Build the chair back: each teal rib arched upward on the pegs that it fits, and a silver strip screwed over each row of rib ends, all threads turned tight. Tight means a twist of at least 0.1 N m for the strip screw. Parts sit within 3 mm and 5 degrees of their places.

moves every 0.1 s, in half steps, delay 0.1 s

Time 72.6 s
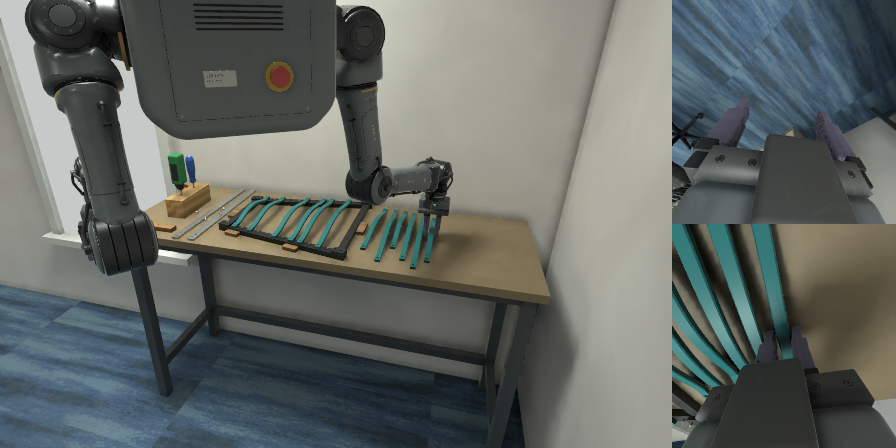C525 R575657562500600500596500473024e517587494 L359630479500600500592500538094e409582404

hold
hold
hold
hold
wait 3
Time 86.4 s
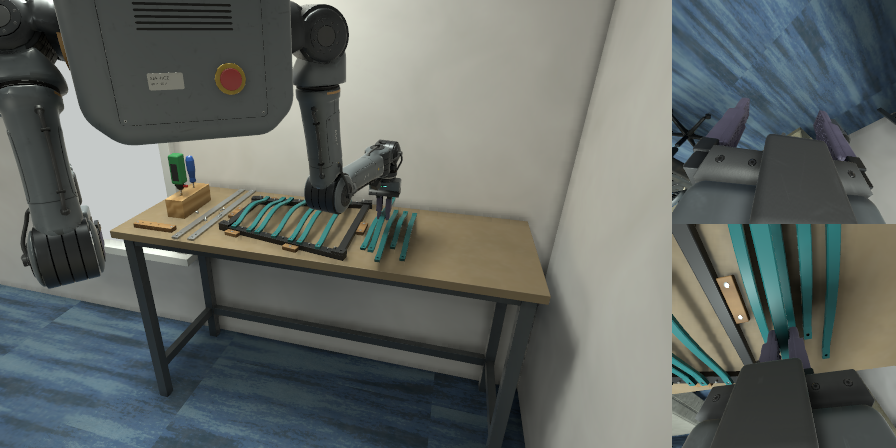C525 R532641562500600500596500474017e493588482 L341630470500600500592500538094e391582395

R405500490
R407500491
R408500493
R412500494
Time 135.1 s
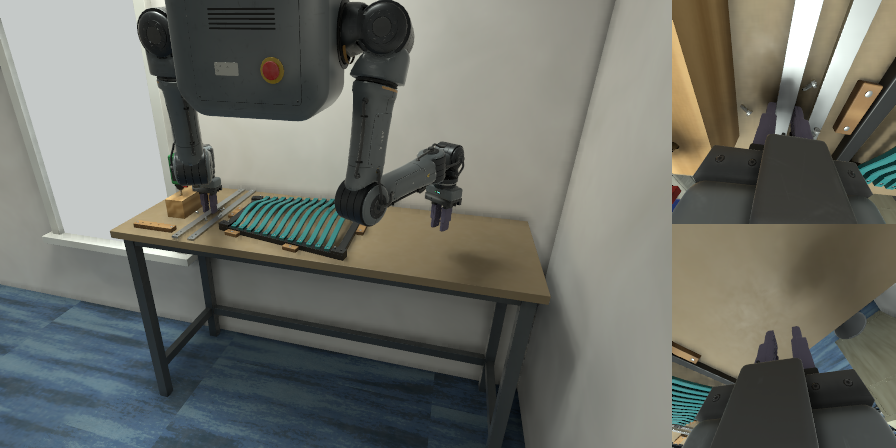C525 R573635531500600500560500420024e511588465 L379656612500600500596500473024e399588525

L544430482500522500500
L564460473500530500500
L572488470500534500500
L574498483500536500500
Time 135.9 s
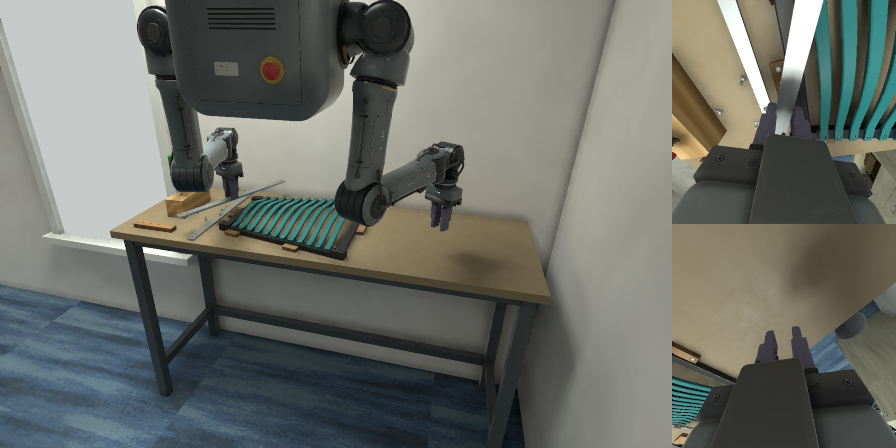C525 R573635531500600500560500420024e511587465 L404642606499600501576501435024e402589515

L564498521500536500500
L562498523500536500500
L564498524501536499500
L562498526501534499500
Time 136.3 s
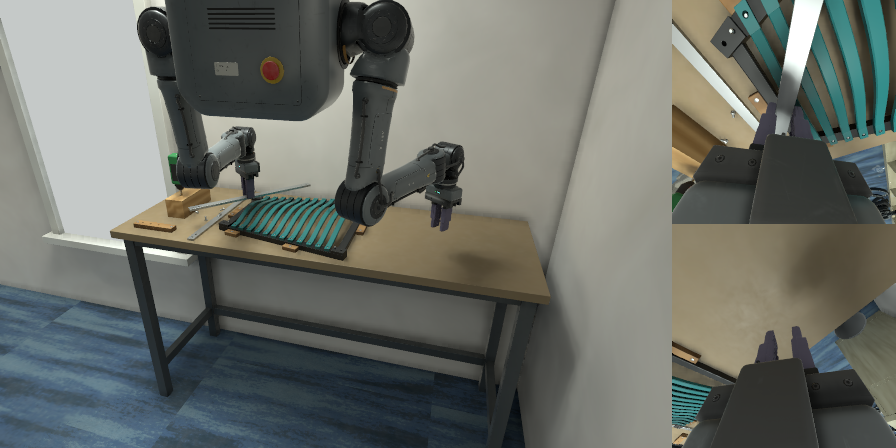C525 R573635531500600500560500420024e511587465 L418642610499600500554500416024e405588521

L564498527500534500500
L565498528500536500500
L566498530501536499500
L568498531501536499500
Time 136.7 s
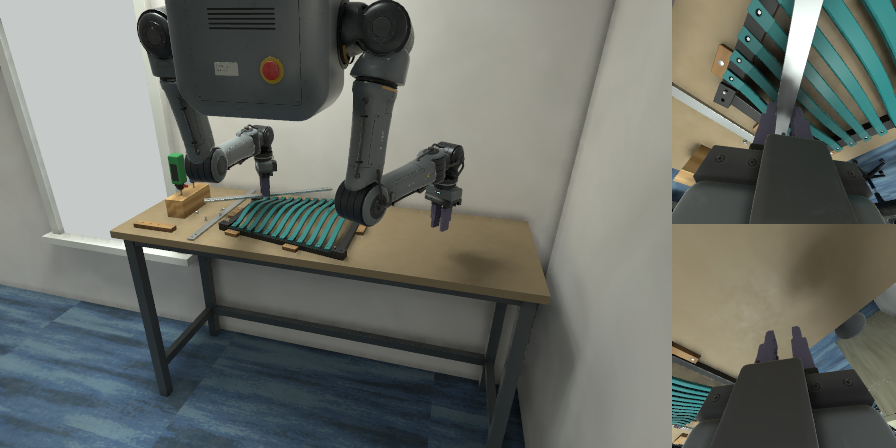C525 R573635531500600500560500420024e511587465 L432642616499600500528500404024e408586530

L569498533500536500500
L572498535500534500500
L569496535500530497500
L548496523500518497500
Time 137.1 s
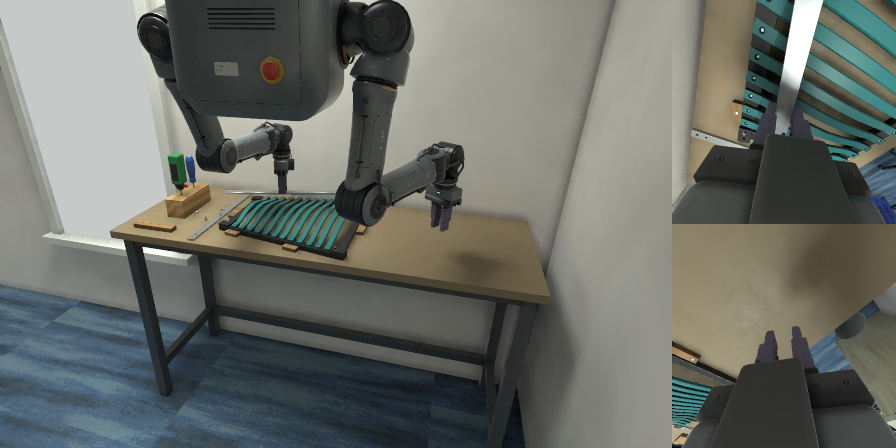C525 R573635531500600500560500420024e511587465 L448642623499600500501500400024e413582541

L521498510500508500500
L504500501
hold
hold
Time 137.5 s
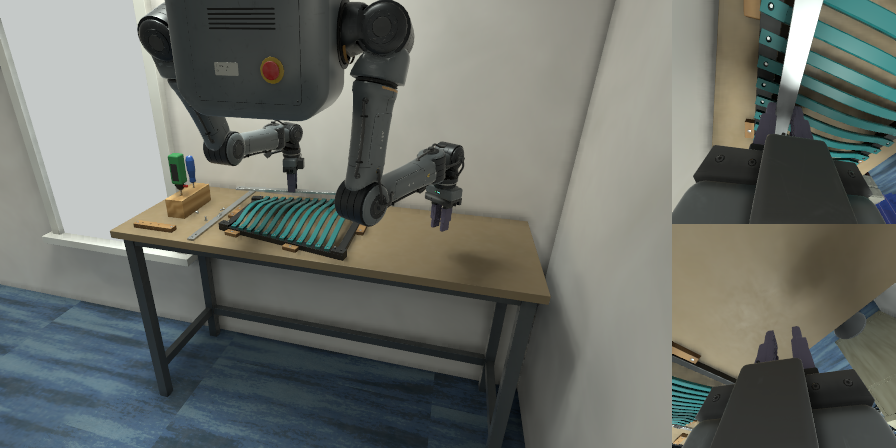C525 R573635531500600500560500420024e511587465 L455642626499600500491500400024e416579546

L520508514
L541516527
L549516533501500499500
L542514528
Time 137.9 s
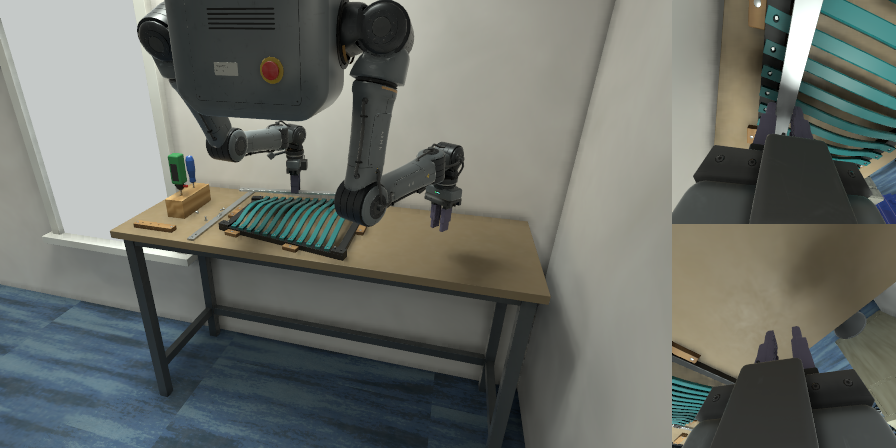C525 R573635531500600500560500420024e511587465 L459644629499600500492500400024e419577550

L531512520
L524510516
L513510510
L504512504
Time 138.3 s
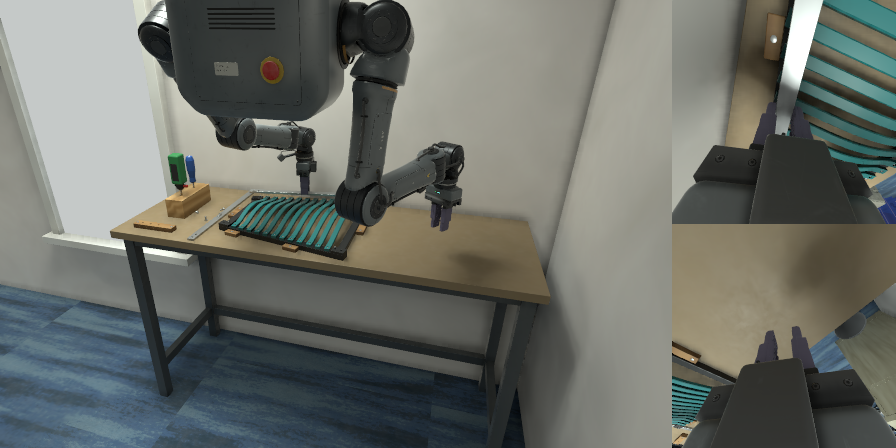C525 R573635531500600500560500420024e511587465 L467648634500600500492500400024e424570558

L500514500
L500514500
L500514500
L500514500
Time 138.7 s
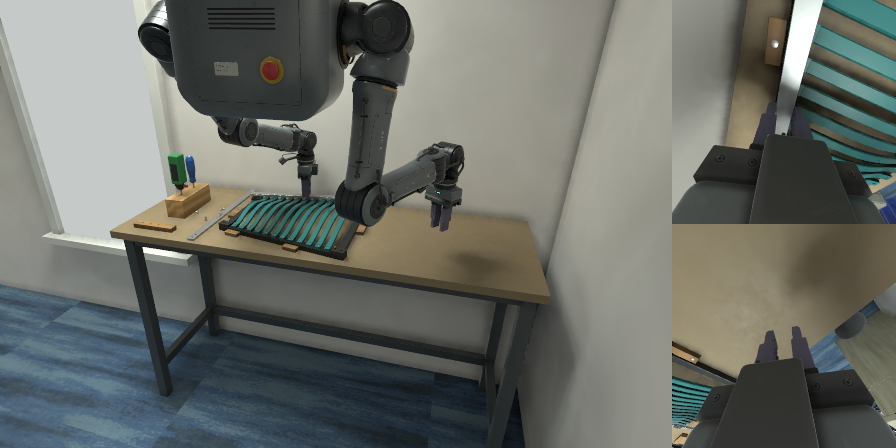C525 R573635531500600500560500420024e511587465 L467651635500600500492500400024e425569560

hold
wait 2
L500504500500500500510
L500504500500500500508
hold
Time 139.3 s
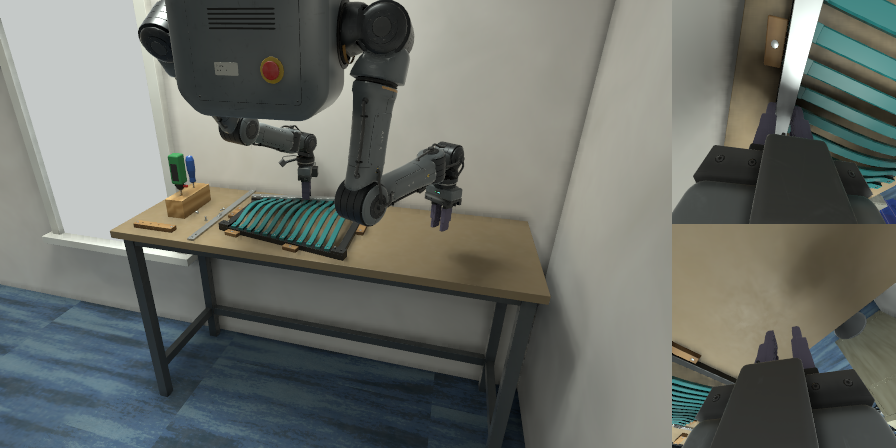C525 R573635531500600500560500420024e511587465 L467652635500600500492500400024e425568561

hold
hold
hold
hold
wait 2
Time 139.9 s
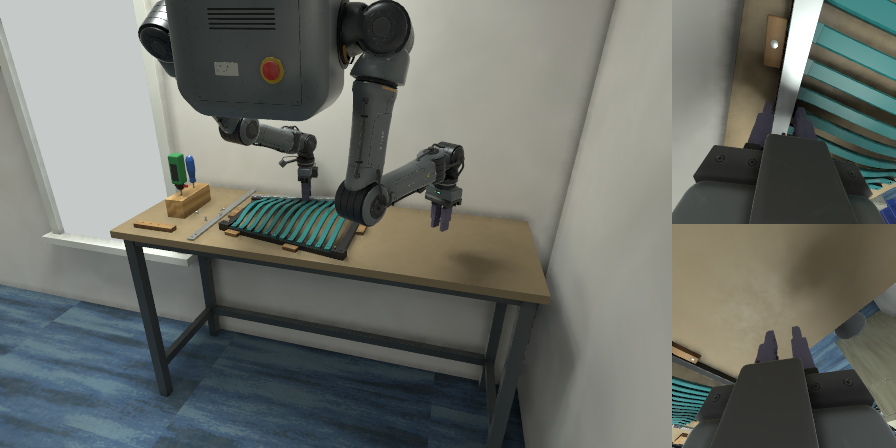C525 R573635531500600500560500420024e511588465 L467653635500600500492500400032e425568561

hold
L497466500500502503500
L490434496501506507500
L466428483504514516500
L441438469508522525489
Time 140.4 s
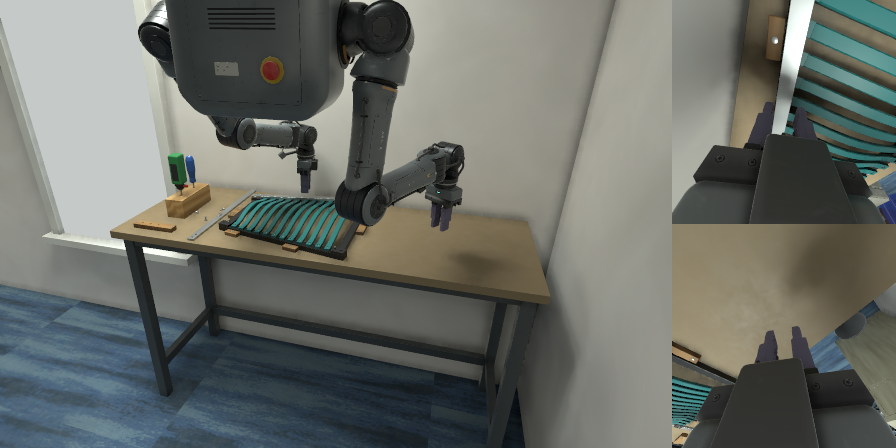C525 R573635531500600500560500420024e511587465 L466643634496600502488501401032e423570558

L425446459515528533500
L418454457520534537500
L417462459523538537500
L417470462523542537500
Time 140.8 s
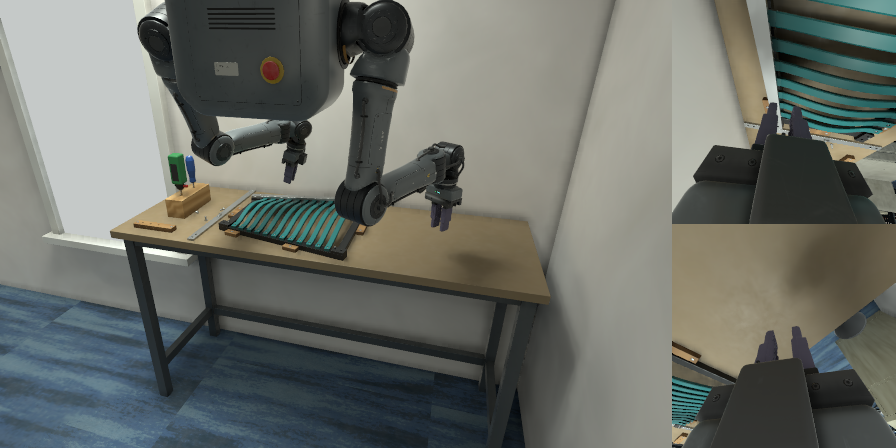C525 R573635531500600500560500420024e511588466 L449632626474595519464509407021e407579549

L421480466523546534500
L425488470521548533500
L428496473515552530500
L434504476510554527500
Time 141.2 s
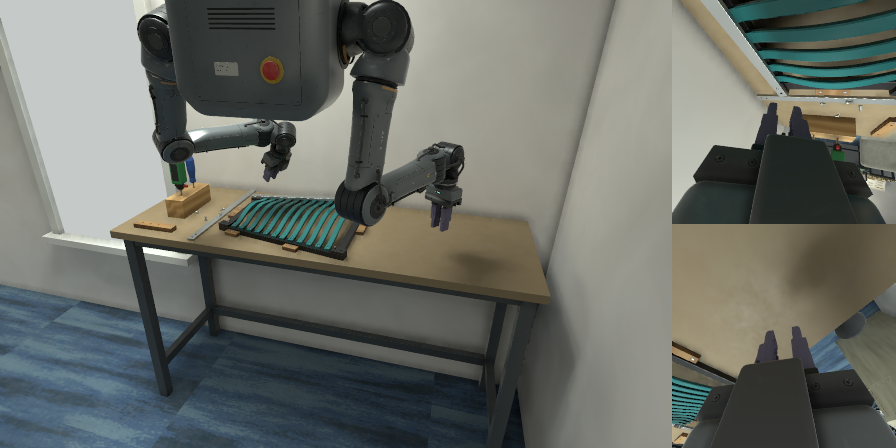C525 R573635531500600500560500420024e511587466 L432627618463581546432510428021e380577548

L436510476503556523500
L438514477494558520500
L439518476484556518500e419412524
L441522474477554517500e429422508
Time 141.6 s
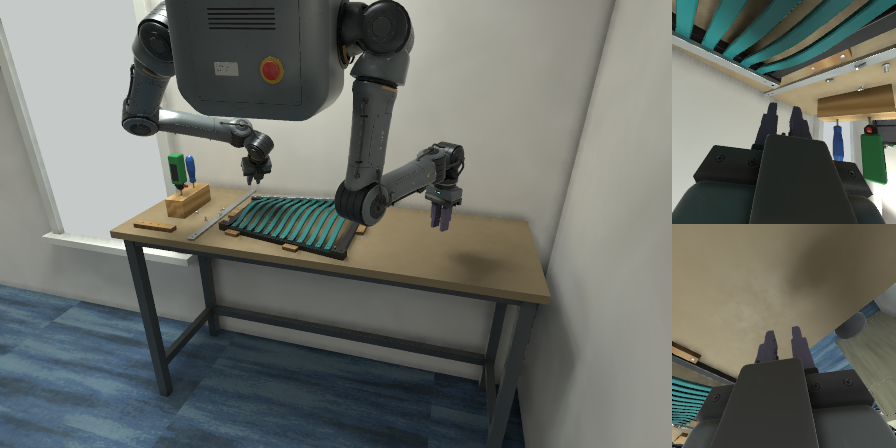C525 R573635531500600500560500420024e511587466 L418629613474575561407497464021e357559555

L443526472469552511500e441436494
L446526472460548508500e455454489
L448528473455542506500e473466493
L448530470450534504500
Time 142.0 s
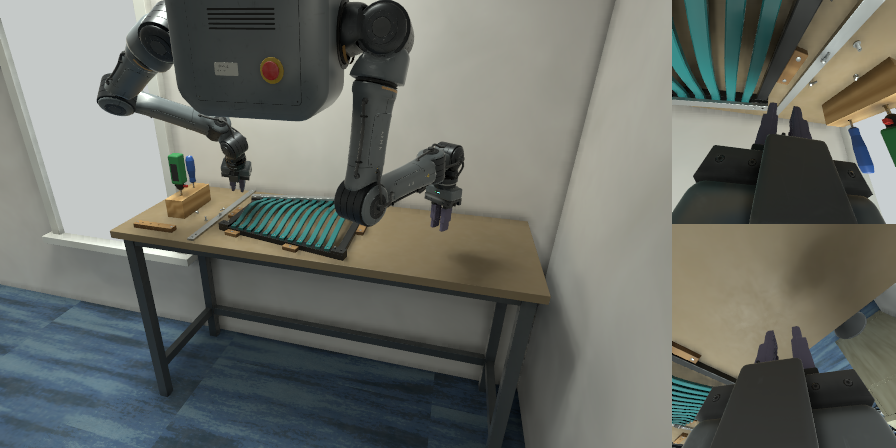C525 R573635531500600500560500420024e511588466 L406635607488587547401484504021e343545555

L446528469445528501500
L446526469442522498500
L448524467441516497500
L452522469443510497500
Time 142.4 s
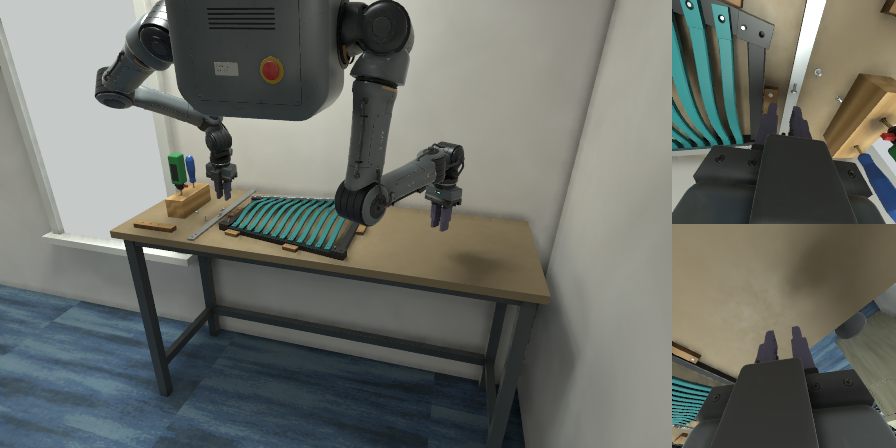C525 R573635531500600500560500420024e511587465 L394641600494599509405491530021e342540557

L468514479463504497500
L486506491
L493502496497500500500
hold
